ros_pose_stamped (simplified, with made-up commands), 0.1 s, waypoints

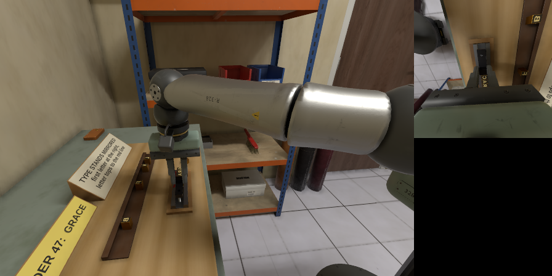R 692 -117 74, 0 0 -100, 100 0 0, 17. Camera 653 271 376, -8 -89 -44, -99 10 -2
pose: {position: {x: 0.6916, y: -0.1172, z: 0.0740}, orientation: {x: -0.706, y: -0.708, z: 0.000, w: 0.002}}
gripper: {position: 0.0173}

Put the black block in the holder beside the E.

pose: {position: {x: 0.6927, y: -0.1173, z: 0.0683}, orientation: {x: -0.710, y: -0.704, z: 0.000, w: 0.001}}
gripper: {position: 0.0084}
